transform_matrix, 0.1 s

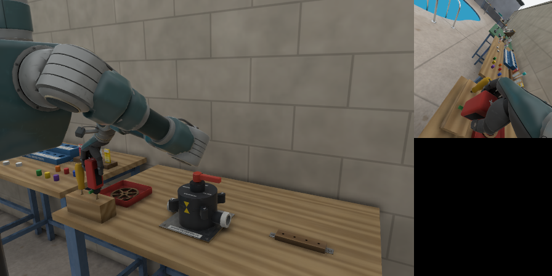R 356 203 187, 3 2 -100, 6 100 2, 61, tips 15 8 125, 21 85 126, 4 85 126, -12 82 122, -28 85 109. Base. Camera -272 -641 538, 84 49 -24, 50 -86 -1
matrix: -0.998 0.056 0.027 0.356 0.057 0.998 0.016 0.203 -0.026 0.017 -0.999 0.187; gripper: 0.061; thumb: 0.015 0.008 0.125; index: 0.021 0.085 0.126; middle: 0.004 0.085 0.126; ring: -0.012 0.082 0.122; little: -0.028 0.085 0.109
base: 0.000 0.000 0.000

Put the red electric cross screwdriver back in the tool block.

matrix: -0.998 0.056 0.027 0.356 0.057 0.998 0.015 0.203 -0.026 0.016 -1.000 0.187; gripper: 0.064; thumb: 0.015 0.007 0.124; index: 0.021 0.086 0.126; middle: 0.004 0.087 0.126; ring: -0.012 0.087 0.122; little: -0.027 0.087 0.110
